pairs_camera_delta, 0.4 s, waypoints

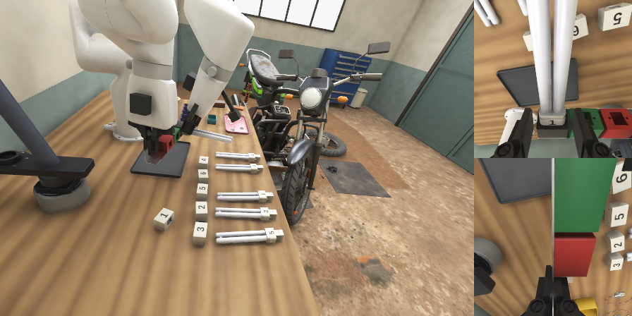R -201 -33 496, -19 89 41, 97 23 -6, 1. L -125 -101 591, -48 69 55, -17 54 -82, 46. Camera 442, 16 -81 -56

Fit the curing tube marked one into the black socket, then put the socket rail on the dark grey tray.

R: position x=-20 y=-17 z=+26 rotation rx=+0.2 ry=+0.1 rz=-0.1 grip=-1 | L: position x=+22 y=-32 z=-21 rotation rx=+0.0 ry=+0.0 rz=+0.3
